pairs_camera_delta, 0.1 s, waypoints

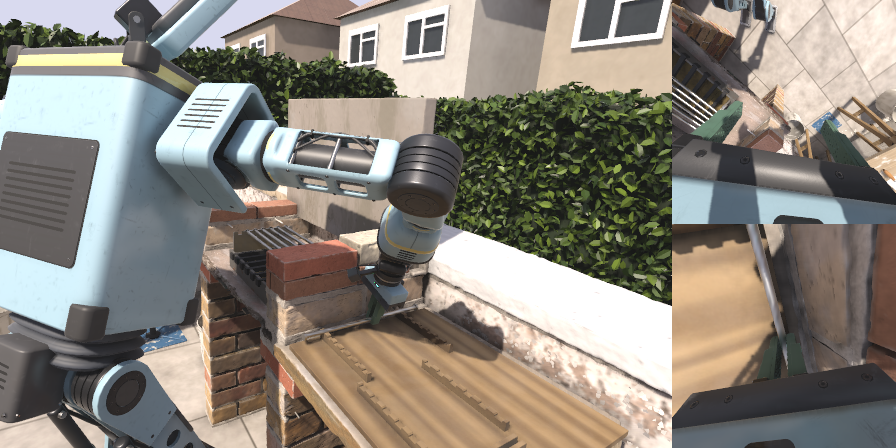R 90 224 984, -21 84 51, -47 -54 70, 9. L -568 -241 1198, -5 96 26, -91 -15 38, 110. Base. Camera 506, 5 -96 -26

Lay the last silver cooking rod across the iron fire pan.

R: position x=+0 y=+0 z=+0 rotation rx=-0.4 ry=+0.0 rz=-0.2 grip=-9 | L: position x=+1 y=+0 z=+0 rotation rx=+0.1 ry=+0.0 rz=+0.0 | base forward=+0 left=+0 turn_left=+0.0
